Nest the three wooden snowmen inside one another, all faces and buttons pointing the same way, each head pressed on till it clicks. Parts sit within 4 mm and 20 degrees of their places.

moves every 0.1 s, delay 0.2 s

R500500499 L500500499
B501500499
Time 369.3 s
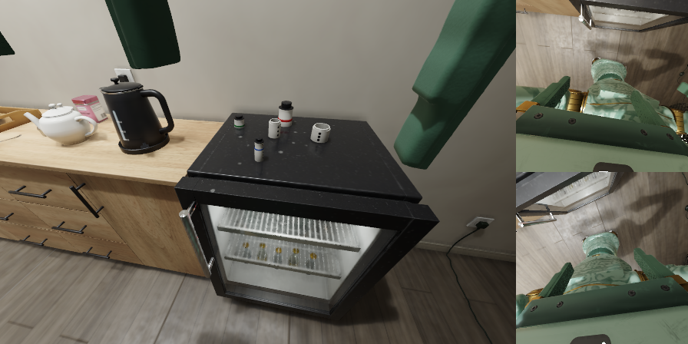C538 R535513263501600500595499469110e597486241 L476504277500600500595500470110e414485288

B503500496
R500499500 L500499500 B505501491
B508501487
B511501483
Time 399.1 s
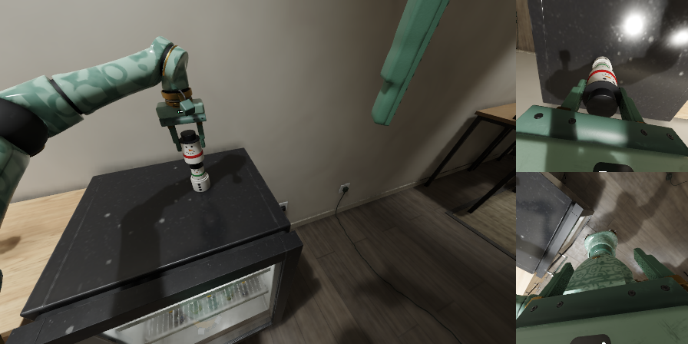C538 R540514278500600500595500469110e597486244 L452571366499600500405500468056e405530312

hold
L500504500
L500509499
L500514499
L500517500
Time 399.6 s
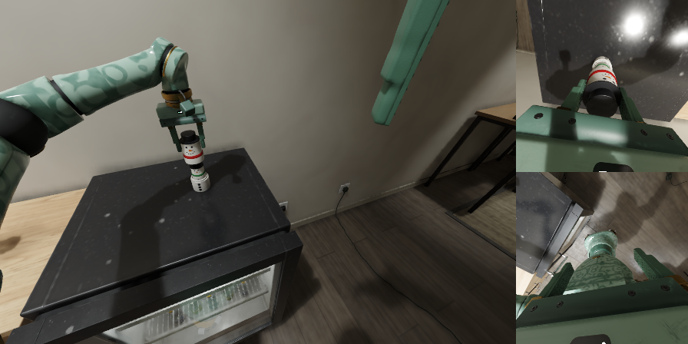C538 R540514278500600500595500469110e597486244 L452572366499600500405499468056e405531312

L500520500
L500522499
L500520499
L500517500
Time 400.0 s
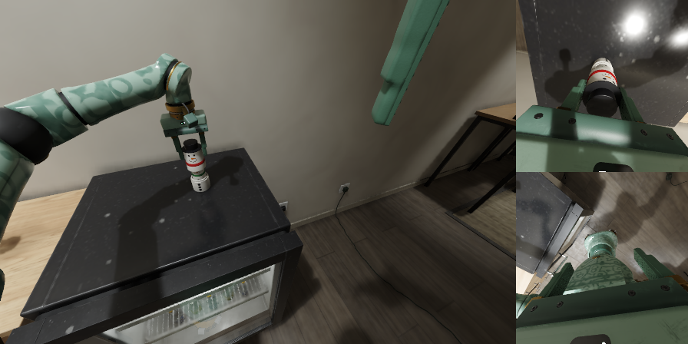C538 R540514278500600500595500469110e597486244 L452581366499600500405499468056e404535312

L500514500
L500511499
L499509499
L499508500
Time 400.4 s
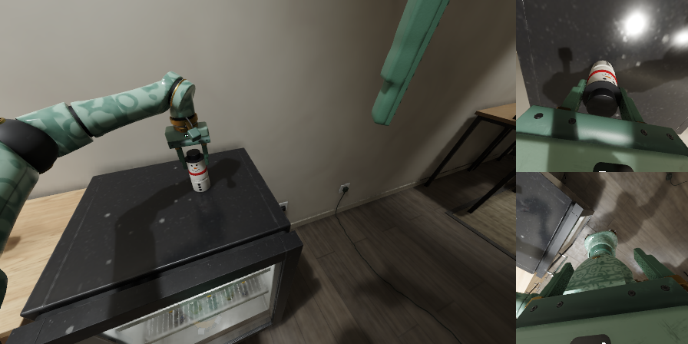C538 R540514278500600500595500469110e597486244 L452588366499600500405499468056e403539312

L499508500
hold
hold
L499503500
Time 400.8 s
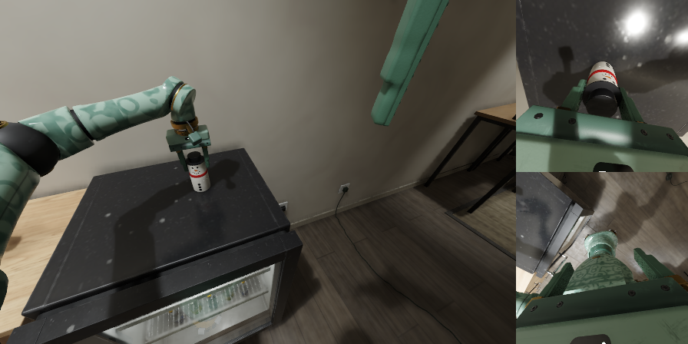C538 R540514278500600500595500469110e597486244 L452589366500600501405500468056e403539312

L499499500
L499495500
L499492500
L500493499
hold
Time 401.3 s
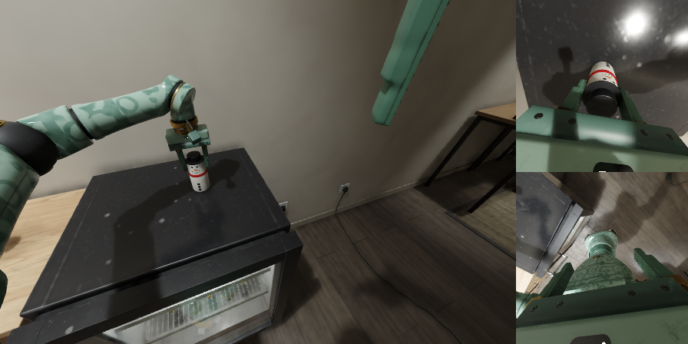C538 R540514278500600500595500469110e597486243 L452588366500600500405500468056e403538312

hold
hold
L500501500
L500503500
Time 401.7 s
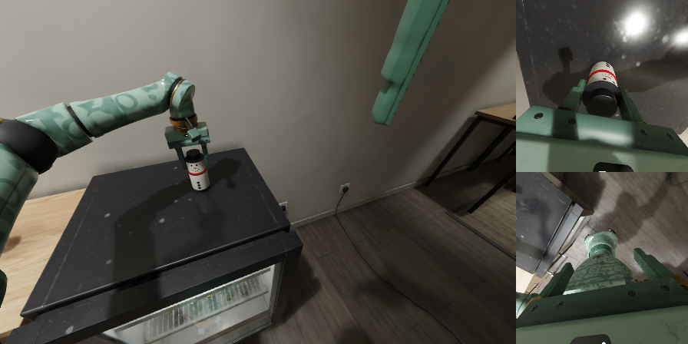C538 R540514278500600500595500469110e597486243 L452587366499600500405500468056e403538312

L500504499
L500504499500500500532
hold
hold
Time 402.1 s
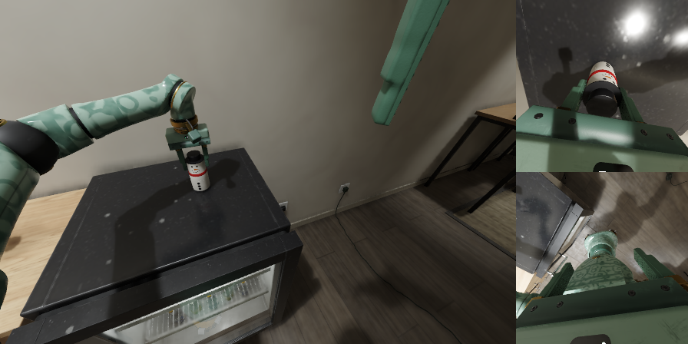C538 R540514278500600500595500469110e597486244 L452589366499600500405500468056e403539312

hold
L500499500
L500494500
L500487499
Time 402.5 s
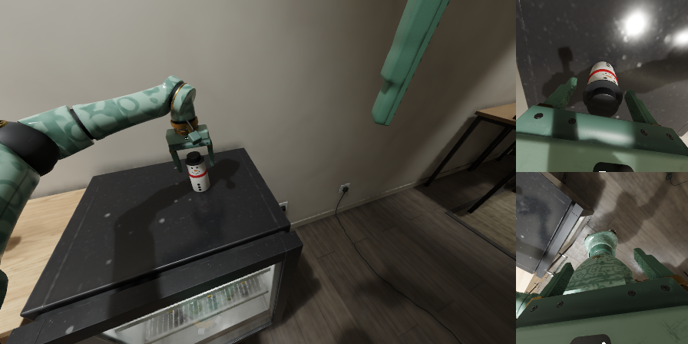C538 R540514278500600500595500469110e597486244 L452589366499600500405500468088e403539312

L500475499
L499466498
L499463492
L498465483
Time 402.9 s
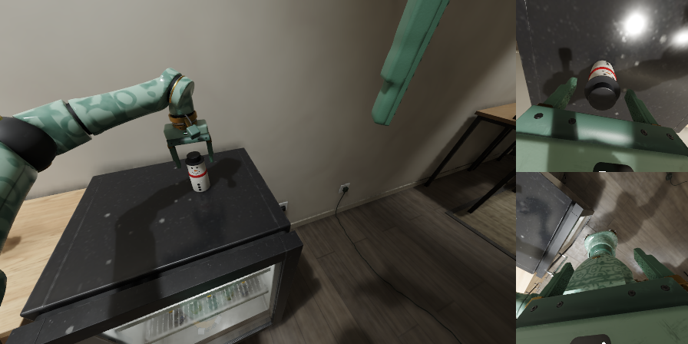C538 R540514278500600500595500469110e597486244 L452581366499600500405500468088e404534312

L496473471
L495481460
L494486455
L494488455
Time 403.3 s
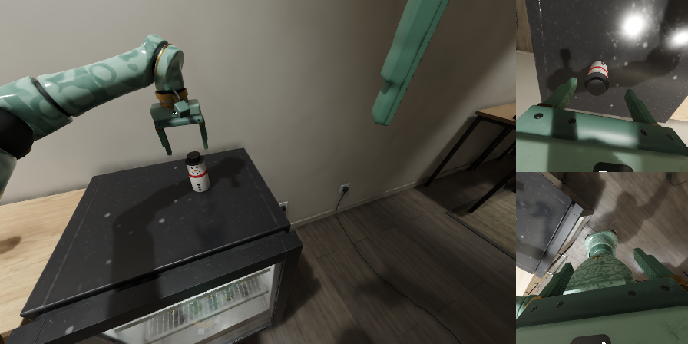C538 R540514278500600500595500469110e597486244 L450568357500600501405500468088e397529307

L495490460
L496491467
L497494477
L499497486
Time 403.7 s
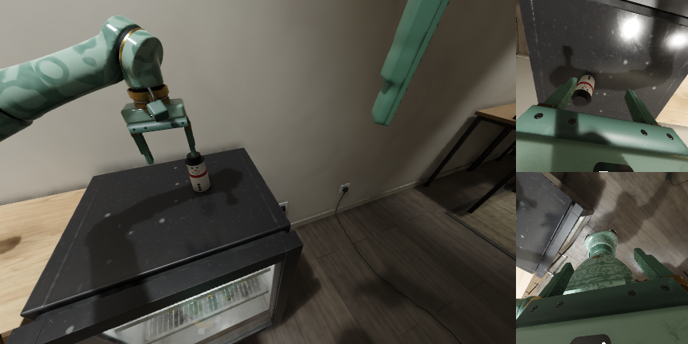C538 R540514278500600500595500469110e597486244 L448563339500600501405500468088e389529300

L500499493
L500499498
hold
hold
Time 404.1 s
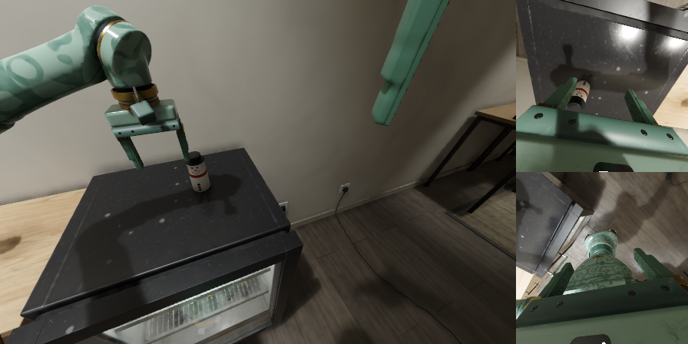C538 R540514278500600500595500469110e597486244 L448561334500600501405500468088e388529299

hold
hold
hold
hold
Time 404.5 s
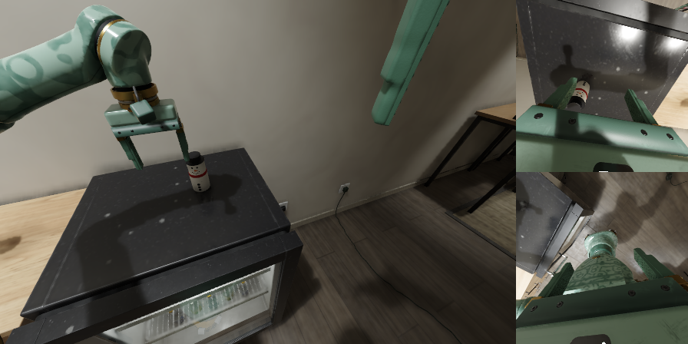C538 R540514278500600500595500469110e597486244 L448561334500600500405500468088e388529299

hold
hold
hold
hold
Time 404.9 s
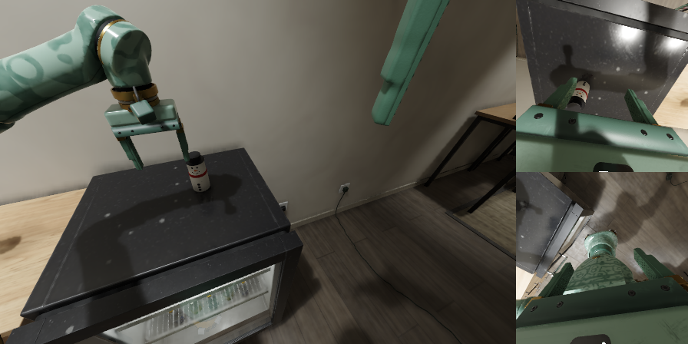C538 R540514278500600500595500469110e597486244 L448561334500600500405500468088e388529299

done
